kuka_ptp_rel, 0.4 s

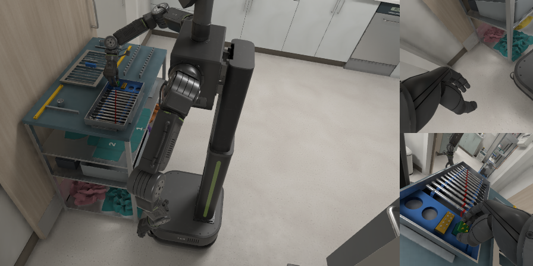R joints 75 51 -105 79 124 -56 -76, 483 -245 886, -13 -7 -99, 4 100 -8, 19, tips 12 21 104, 20 52 106, 5 53 105, -9 35 47, -18 35 43. L joints 20 55 -118 76 -48 -34 150, 141 380 596, -26 0 -97, -97 0 26, 30, tips 13 -18 105, 18 -61 105, 3 -60 105, -10 -61 102, -23 -62 92. Torso joints 806. Base. Camera -16 910 1807, 1 -70 -72, -98 -13 11

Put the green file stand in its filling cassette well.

R: PTP_REL {A1 -3.09, A2 2.17, A3 2.40, A4 1.02, A5 2.03, A6 2.88, A7 -5.33}
R: GRIP(4.3)
R: SET_thumb({thumb_x -0.5, thumb_y -2.4, thumb_z 0.6})
R: SET_index({index_x 0.4, index_y 1.3, index_z 0.2})
R: SET_middle({middle_x 0.6, middle_y 1.1, middle_z 0.5})
L: PTP_REL {A1 0.01, A2 -0.03, A3 0.01, A4 -0.10, A5 -0.06, A6 0.10, A7 0.09}
L: GRIP(29.9)
